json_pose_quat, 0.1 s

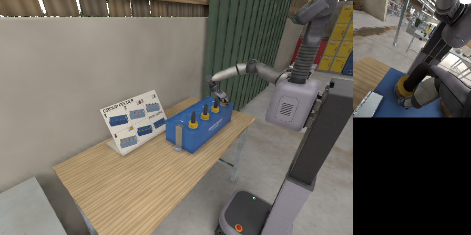R 464 -207 172, -8 -36 -93, -98 21 0, 50, tips 13 8 105, 20 70 106, 6 70 105, -8 34 55. Base. Camera -23 900 713, 56 -66 -50, -76 -65 0
{"arm": {"position": [0.464, -0.207, 0.172], "rotation": [0.149, 0.616, -0.765, 0.117], "gripper": 0.050, "thumb": [0.013, 0.008, 0.105], "index": [0.020, 0.070, 0.106], "middle": [0.006, 0.070, 0.105], "ring": [-0.008, 0.034, 0.055]}, "base": [0.000, 0.000, 0.000]}

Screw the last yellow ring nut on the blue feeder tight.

{"arm": {"position": [0.465, -0.207, 0.172], "rotation": [0.162, 0.525, -0.830, 0.098], "thumb": [0.013, 0.007, 0.105], "index": [0.020, 0.068, 0.106], "middle": [0.006, 0.071, 0.105]}}
